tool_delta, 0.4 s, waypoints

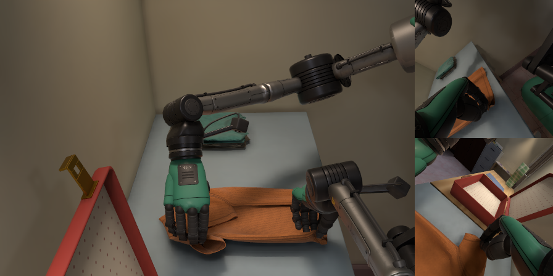R -41 551 567, 0 100 -5, 7 -5 -100, 0, tips 14 46 121, 17 58 126, 4 54 124, -13 50 122, -28 52 110. L 186 586 593, 0 100 -2, -7 -2 -100, 0, tips 12 -46 122, 17 -55 126, 3 -56 126, -12 -49 122, -27 -51 110. Base. Camera 630, -3 53 85, 100 5 0

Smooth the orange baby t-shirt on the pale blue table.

R504477485496500507501t505521489i502480492m501494497r500500500l500500500 L500491497497500502500t507476488i502518493m501510495r500500500 B500500500
